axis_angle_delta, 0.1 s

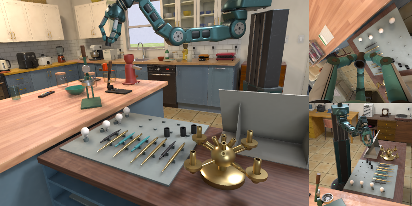R 743 116 483, 38 9 -92, -92 17 -36, 21, tips 0 -18 152, 16 9 152, -17 10 152. Base. Camera 603 1131 481, -6 -95 -31, -100 8 -6

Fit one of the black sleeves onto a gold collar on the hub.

position: 0.0 0.0 0.0; gripper: 0.6; thumb: 0.1 1.6 -0.8; index: -1.7 -1.7 -1.2; middle: 1.6 -1.0 -0.9
base: 0.0 0.0 0.7
